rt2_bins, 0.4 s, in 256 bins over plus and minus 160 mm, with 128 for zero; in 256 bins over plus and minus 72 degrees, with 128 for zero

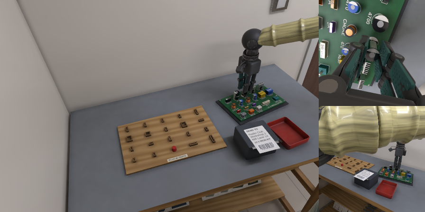R 701 -490 70, -1 -1 -100, 98 -20 0, 22. Base. Camera 170 311 766, 65 -40 -65, -59 -80 -9

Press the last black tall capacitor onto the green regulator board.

0 128 130 128 128 128 128 226 128 128 128
